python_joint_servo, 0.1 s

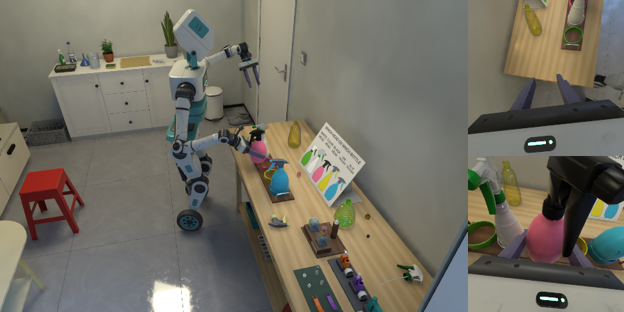R joints -7 38 30 110 -115 66 -26, 512 -443 122, 80 23 -56, 27 -96 0, 86. L joints 98 47 -70 113 -85 86 10, 471 114 310, 33 -34 -88, -83 -54 -10, 56. Torso joints 381. Base. Camera 466 -2089 1239, -6 82 -57, 100 6 -2
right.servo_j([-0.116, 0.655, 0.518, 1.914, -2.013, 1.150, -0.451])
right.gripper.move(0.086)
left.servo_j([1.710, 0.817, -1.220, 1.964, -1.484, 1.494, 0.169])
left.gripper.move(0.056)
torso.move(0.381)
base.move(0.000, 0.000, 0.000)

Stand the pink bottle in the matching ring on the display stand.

right.servo_j([-0.018, 0.663, 0.413, 1.845, -2.063, 1.119, -0.429])
right.gripper.move(0.081)
left.servo_j([1.710, 0.818, -1.220, 1.964, -1.483, 1.494, 0.168])
